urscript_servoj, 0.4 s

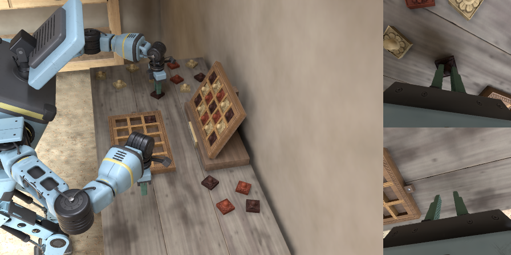R joints 121 61 -89 114 -90 92 53, 468 -305 81, 0 -1 -100, 0 -100 1, 30. L joints 112 42 -82 72 -97 90 -139, 620 324 33, 0 0 -100, 20 -98 0, 18. Torso joints 352. Base. Camera 385 -1309 1238, 18 73 -66, 98 -22 3
servoj([2.1100, 1.0718, -1.5507, 1.9909, -1.5636, 1.5973, 0.9190]) # right
rq_move(185) # right
servoj([1.9591, 0.7281, -1.4393, 1.2588, -1.6900, 1.5670, -2.4190]) # left
rq_move(214) # left
set_torso([0.352])
set_base([0.000, 0.000, 0.0000])

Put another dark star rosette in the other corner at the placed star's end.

servoj([2.0406, 0.7619, -1.4203, 1.4202, -1.6394, 1.6630, -2.3951]) # left
rq_move(255) # left
